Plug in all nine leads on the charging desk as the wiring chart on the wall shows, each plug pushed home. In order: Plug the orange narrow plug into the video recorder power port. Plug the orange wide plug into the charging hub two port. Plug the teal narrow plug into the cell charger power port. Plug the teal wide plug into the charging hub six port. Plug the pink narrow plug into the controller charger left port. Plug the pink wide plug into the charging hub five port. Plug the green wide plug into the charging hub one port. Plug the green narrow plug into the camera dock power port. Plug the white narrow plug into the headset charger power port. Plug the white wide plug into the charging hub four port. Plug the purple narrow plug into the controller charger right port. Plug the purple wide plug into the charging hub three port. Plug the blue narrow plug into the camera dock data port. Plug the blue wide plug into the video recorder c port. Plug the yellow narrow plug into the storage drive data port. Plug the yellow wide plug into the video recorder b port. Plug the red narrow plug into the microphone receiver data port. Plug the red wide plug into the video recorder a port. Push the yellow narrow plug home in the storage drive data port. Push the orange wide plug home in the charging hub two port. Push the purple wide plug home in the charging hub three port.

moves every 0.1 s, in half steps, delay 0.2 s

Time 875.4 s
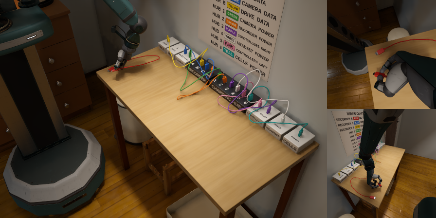C543 R437709542448561440504572570002t517534606i519558608m506545563e410589543

R511492498494530478500
R513492499494530478500
R513492499496532479500
R513494499496532479500
R513494499498532479500
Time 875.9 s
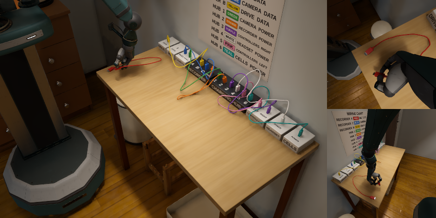C543 R440707543445568452537572559002t517534606i519558608m506545563e407581541

R513494499498530479500
R513494499500530480500
R513494499500532480500
R513494499502532480500
R513494499502532480500
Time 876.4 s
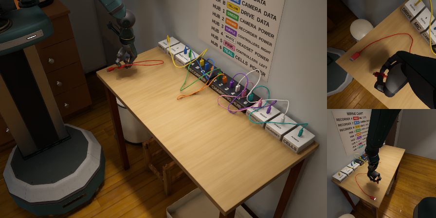C543 R443706543447578467565562543002t517534606i519558608m506545563e404574539

R513494499504532480500
R513496499504532480500
R512496501506532481500
R512496501506530481500
R515494499508530479500
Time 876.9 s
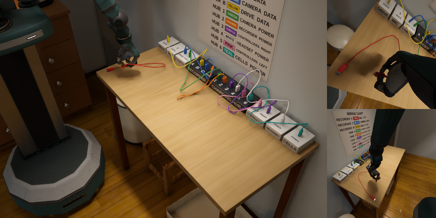C543 R447705543455588485585548522002t517534606i519558608m506545563e401570537

R515494499508530479500
R512496501510530480500
R512496501510530480500
R513496499512530480500
R513496499514530481500
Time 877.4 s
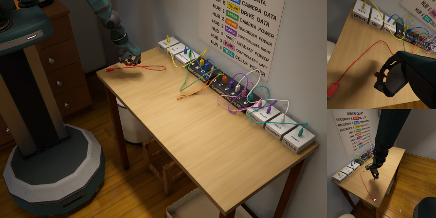C543 R452704544470595503595530499002t517534606i519558608m506545563e399567536

R513496499514530481500
R515496499514528481500
R513496499516528481500
R513498499517528479500t502508497
R512498501519526479500
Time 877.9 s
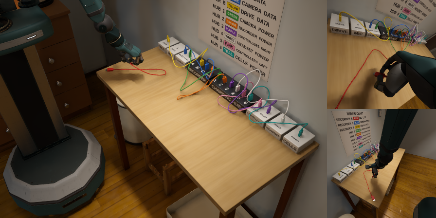C543 R456703545491597522596515476002t517534606i519558608m506545563e399567535

R514496501519526479500
R514496501521524480500
R513498499521524480500
R513498499523522480500
R515496499523522480500
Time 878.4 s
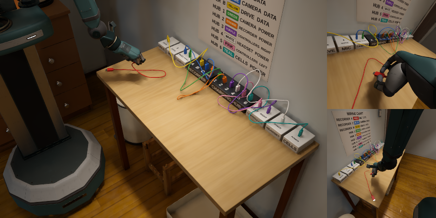C543 R461702546516591538589504454002t519534607i519558608m506545563e401570535

R514496501525522479500
R512498501523520480500
R508500500515512489500t501509496i502491495
R504500499505504495500t501508496
hold
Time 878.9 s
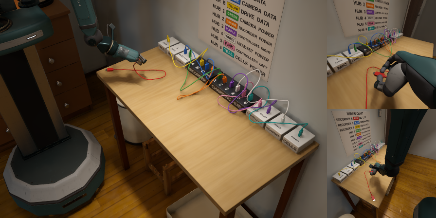C543 R465701546539577550579500439002t519534607i519558608m506545563e405576535

hold
B499500500
B491500500
B476500500
B461500500
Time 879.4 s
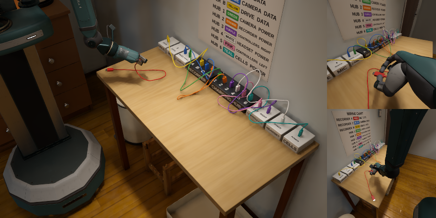C543 R465701546540576551578500438002t519534607i520557608m506545563e404576536

B452500500
R498498500 B450500500
B456500500
B468500500
B485500500
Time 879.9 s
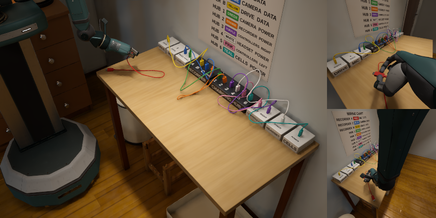C543 R453701565540576551578500438002t519534607i520557608m506545563e391576555

hold
hold
hold
hold
hold
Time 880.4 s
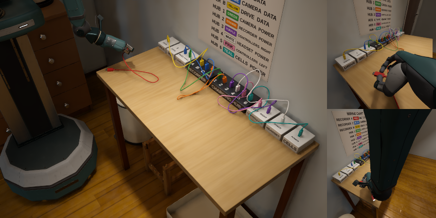C543 R450701569540576551578500438002t519534607i520557608m506545563e389576558

hold
R545504501491494506500
R585508501481486512500
R587506502477480514500t501509496i500491494
R569500500474478509500t501510495i501489493
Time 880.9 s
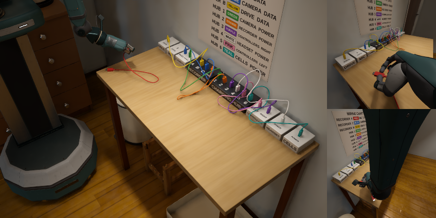C543 R456702570536580548580499441002t519534607i520557608m506545563e390577558

R553492501472476506500t502512494i502488492
R545490501473474504500t502514492i503486491
R540488504474474505500t501513493i501487491
R536488503474474505500t501509496i502491495
R532488503474474505500t500508496i501492495
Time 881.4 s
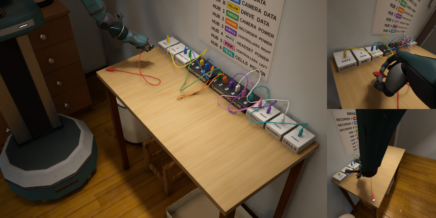C543 R472702570521592534592494461002t519534607i518557608m506545563e391579559

R532488505475474503500i501492495
R532488505475472503500
R530488504475472503500
R528488504477472503500
R529488506477472503500
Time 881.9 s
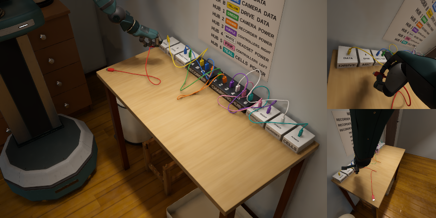C543 R481699571511598515599491487002t519534607i519557608m506545563e392581560

R531488507477472501500
R531488508477472501500
R531490508477472501500
R532490511478472499500
R532492513478470499500
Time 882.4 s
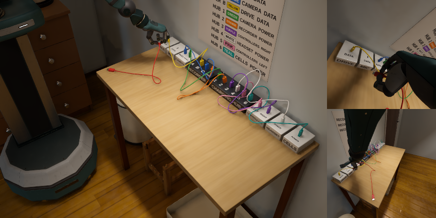C543 R489696572507600495599494514002t519534607i519557608m506545563e393585561

R534492515478470499500t500509496i501491495
R535494519478470497500t500508496i501492495
R538496524479470494500t500510495i501490494
R541502531481470492500t500512494i502489493
R543510538482472490500t501513493i503487492
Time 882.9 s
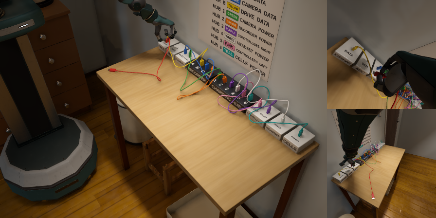C543 R498694575512597477591499542002t519534607i518557608m506545563e396593564

R542532535486476491500t501515492i503486491
R537552530489482492500t501517491i504484490
R524556521t501517490i504484489
R512544511
R505524503t500516491i503485490
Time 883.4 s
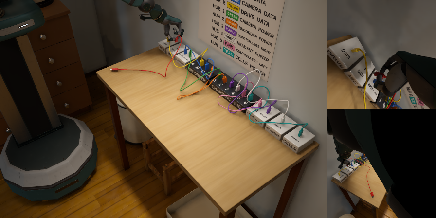C543 R509702583524591468580500560002t519534607i518557608m506545563e399612568

Rt500511494i502489493m500500499
Rt500508496i502492495
Rt500508496
hold
Rm500500501
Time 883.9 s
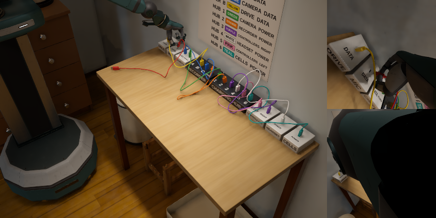C543 R510706584525591468580499560002t519534607i518557608m506545562e399616568

R498502502
R497508504506506499500
R499512506510510500500t500507496
R499512504506506499500t500507497
R500510502t500507496i501493496
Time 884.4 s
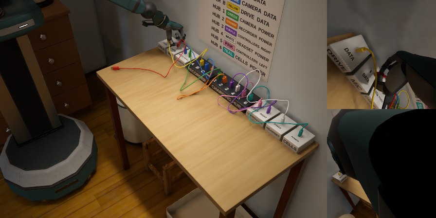C543 R510707584524592470582498558002t519534607i519557608m506545563e399617568

R498508502
R495508503t500508496i500492496
R495508503t501510496i501491495
R495506505t501511495i501489494
R495506505t502512494i503488493
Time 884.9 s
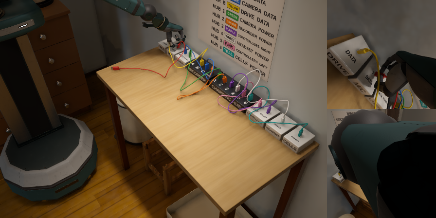C543 R510709585524593471582496557002t517534606i518558608m506545563e399618569

R495506505t502514493i502487492
R492508507500498502500t503515492i502485491
R491508506i495487492
R491508506t504513493
R492506507500498500500t504514492i502484489
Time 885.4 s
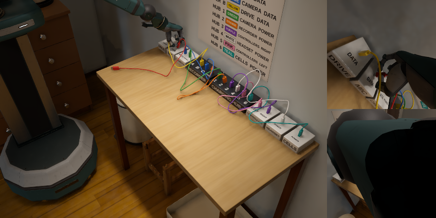C543 R509710587524593471582496557001t515536606i522558609m506545563e398617570

R492510509
R492510509
hold
hold
hold
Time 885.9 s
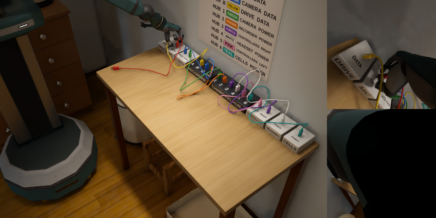C543 R507710589525593472581496558002t516535606i518558609m506545562e398616570

hold
R500500500500500500500
hold
hold
hold
Ri503484490
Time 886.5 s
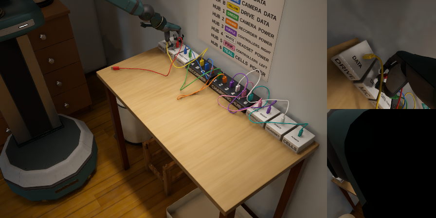C543 R508710588525593472581496558002t516535606i518558609m506545563e398616570

Rt503511494i503488492m500499502
Rt502503499i500497496m500498507
Rt501497500i497505498m500498510
Rt500491503i496512503m500500506
Ri498508502m500500505
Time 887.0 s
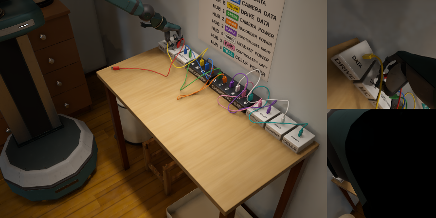C543 R507710589525593472581496558000t517539604i521553605m507544567e398616570

hold
Rm500500502
Rm500500501
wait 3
R503504496
R506508491
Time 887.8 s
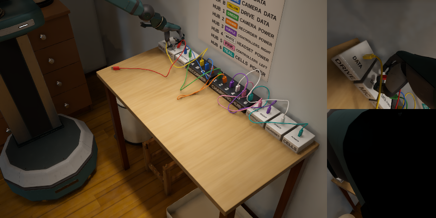C543 R508710589525593472581496558007t517531607i518563608m507543574e398616570

R508506489500502502500
R510502490
R511500488
R511500488500502498500
R511500488
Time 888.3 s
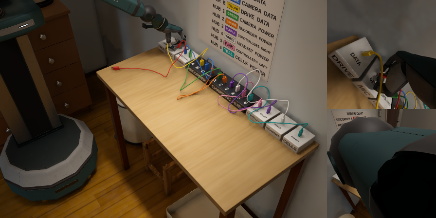C543 R509712586524593471582497557007t517531607i518563608m507543574e398621569

R508502489500502500500
R506500493
R503500496
hold
hold
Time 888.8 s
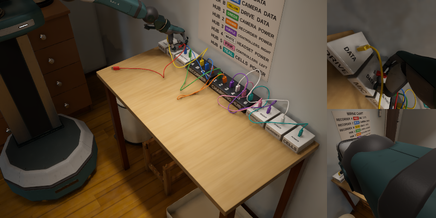C543 R512712584523593471583497556007t517531607i518563608m507543574e398625568

R498504500t500505499i500495500
R496506501
Rt500503500
Rt501498500i501495500
R500502500t501504497i501494497m500500499
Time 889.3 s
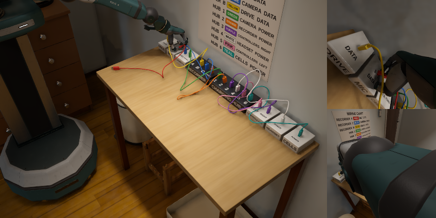C543 R511712584524593471583496556003t517534606i518560608m507543574e398625568

Rt502511494i502489494m500500497
Rt502518490i503485490
Rm500500497
Rm500500497
Rt503516492i503485491m500500497
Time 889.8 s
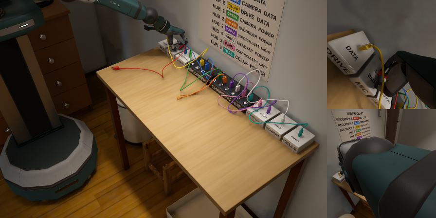C543 R511713584523593471583496556000t517535605i519556607m507543571e398626568

Rm500500497
Rm500500497
R498500502
R497500504500500498500m500500497
R497500505
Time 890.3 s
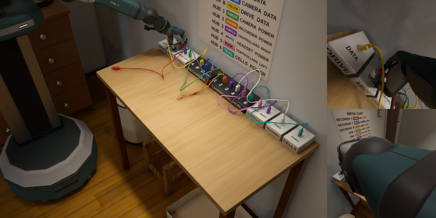C543 R511713584524593471583496556000t517536605i519557607m507543567e398625568

R494502507500498500500
R494504507m500501498
R494504507
R492504509
R492504509
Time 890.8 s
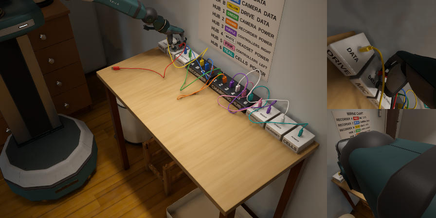C543 R511712585525593471582496556000t515536605i519557607m507544563e398623569

hold
hold
R500500500500500500500
hold
R498500502
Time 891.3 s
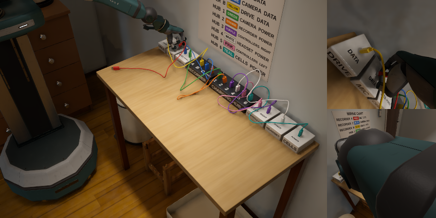C543 R511712586525593472582495556000t514536606i518557608m507545562e398623569

hold
R500500500
hold
hold
hold
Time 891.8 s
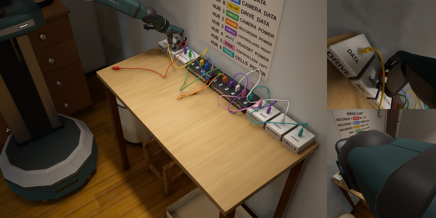C543 R511712585525593471582496556000t514536606i519557608m507545563e398624569

R500500500
hold
hold
hold
hold
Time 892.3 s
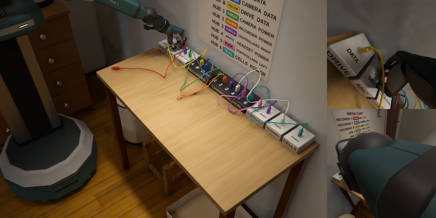C543 R511712585525593471582496556000t515536606i519557608m507545563e398624569

Rt505515492i503486491m500500501
Rt504507497i502494496m500499505
Rt503498501i500503499m500499506
Rt503495501i499506500m500498508
Rt503495501i498507500
Rt502495500m499499505
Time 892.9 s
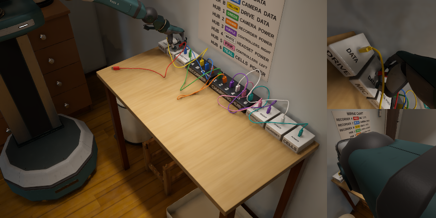C543 R511712585524593471582496556003t516533606i519560607m507543569e398624569

Rt501498500i500502500m499501504
Rt500501500i500499500m500501502
Rt500501500
Rm500501500
hold
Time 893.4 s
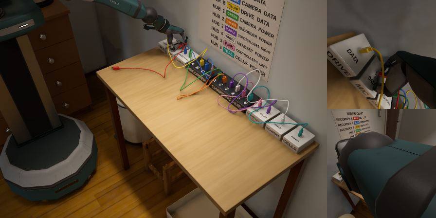C543 R511712585525593471582496556008t518530607i518564608m506543574e398624569

hold
hold
hold
hold
R498500500
R498502498
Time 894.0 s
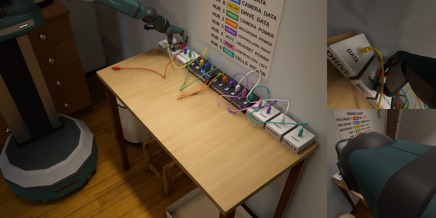C543 R511712585525593471583496556008t518530606i518563608m506543574e398624569

R501500494500500500500
R504498491
Rm500500501
R502500498
R502500500500500500500
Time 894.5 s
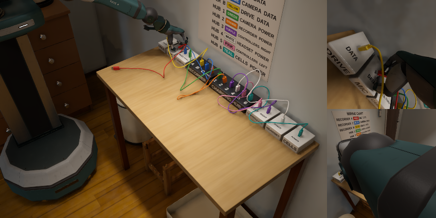C543 R511712584524593471583496556008t518530606i518563608m506543574e398624568

hold
hold
R496502501t500505500i501495500
R495504505
Ri501495500
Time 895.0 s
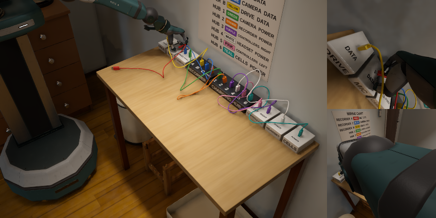C543 R511712584524593471583496556007t518531607i518563608m506543574e398625568

R498500502t500498500i500495500
Rt500501498i500497498m500500499
Rt501509495i501491494m500500497
Rt502517492i503486491
R500500500t502517491i503485491m500500497
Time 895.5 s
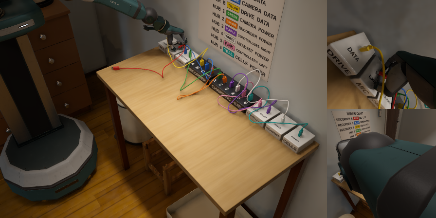C543 R511713585524593471583496556002t517533606i519557607m506543573e398624568

Rm500500497
Rm500500497
Ri503485491m500500497
Rt503516492m500500497
hold
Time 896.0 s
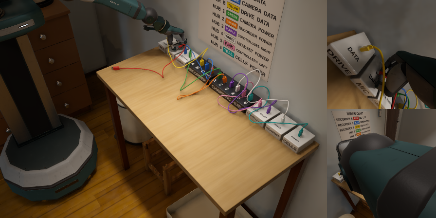C543 R511713585524593471583496556000t517535605i519557607m506544569e398624568

R500498502m500500497
hold
hold
Rt503516491m500501498
hold
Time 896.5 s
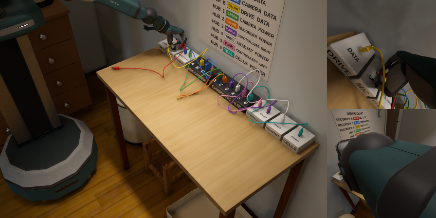C543 R511713585524593471583496556000t517535606i519557607m506544564e398624568

R498500502
R497502504500500500500
R497502505
R495504505
R494504507
R492506509
R492506509
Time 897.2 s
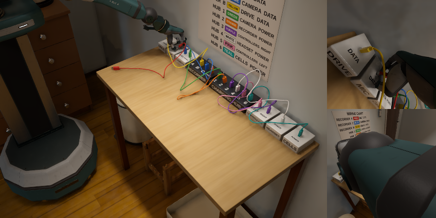C543 R511713586525593472583495556000t516536606i519557607m506545563e398624569

R492506511500498500500
R492506511
hold
Rt506516491i504483489
hold
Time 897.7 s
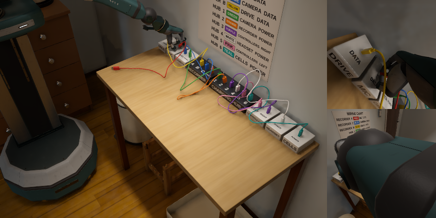C543 R510713586525593472582495557000t513536606i518557608m506545563e398623569

R493506507
R493502507
R493498507
R493494507
R495488505t507517490i504482488
